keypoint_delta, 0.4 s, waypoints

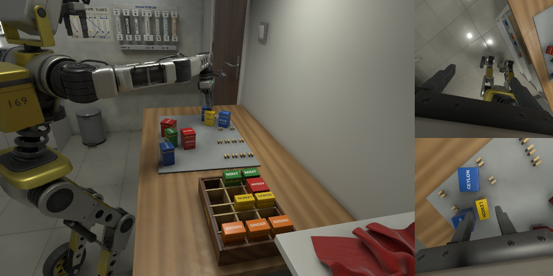R 28 383 1072, 17 99 -5, -23 -1 -97, 45. L -569 96 1118, 0 100 0, 84 0 -55, 110. Base. Camera 507, 2 47 88, 100 -4 0

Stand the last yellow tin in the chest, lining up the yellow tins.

R500544503502500502503501502 L500499499 B500500500
